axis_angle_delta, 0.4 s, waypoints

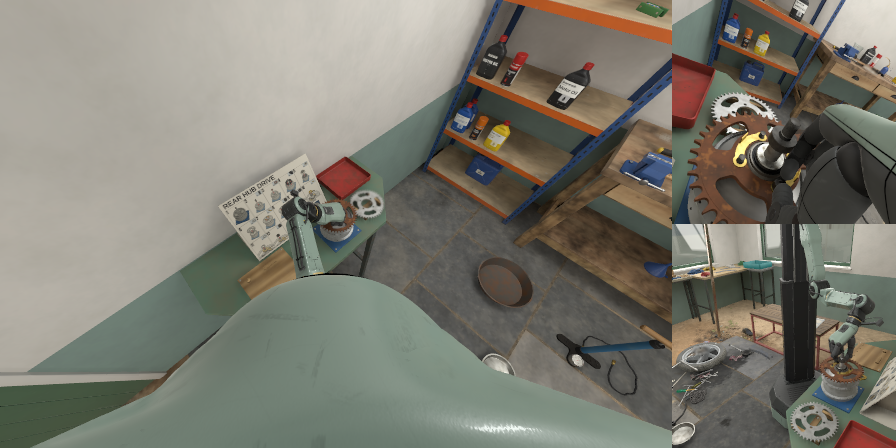R 635 -19 140, 16 -4 -99, 27 -96 9, 0, tips 23 42 129, 24 69 131, 8 54 76, -13 52 68. Base. Head -3 58. Camera 99 -3 975, 53 -3 -85, -5 -100 0

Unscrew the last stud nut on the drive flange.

position: 0.1 0.2 0.3; rotation: 0.03 -0.01 -1.00 21.2; gripper: 0.2; thumb: 0.0 -0.1 0.0; index: 0.0 0.1 0.0; middle: 0.0 -0.1 0.1; ring: 0.0 -0.1 0.0
base: 0.0 0.0 0.0
